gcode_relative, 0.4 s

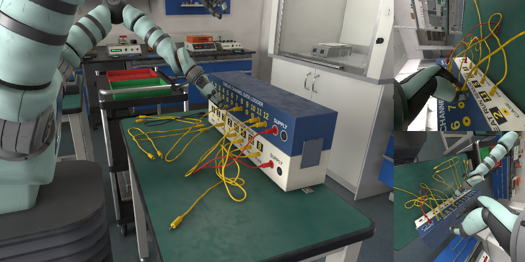R 503 -98 452, 45 -38 -80, 0 90 -43, 9, tips 13 24 104, 13 54 105, 5 37 63. L 598 96 160, 64 -4 -76, 0 100 -5, 2, tips 15 -30 104, 13 -51 106, 6 -38 53. Base. Camera 218 -733 458, 31 87 -39, 94 -34 -1

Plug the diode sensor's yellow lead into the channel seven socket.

T1 G91 G1 X0.0 Y0.0 Z0.0 A0.0 B0.0 C0.0 S8.8
T2 G91 G1 X11.1 Y0.9 Z0.8 A0.0 B0.4 C-4.6 S0.3
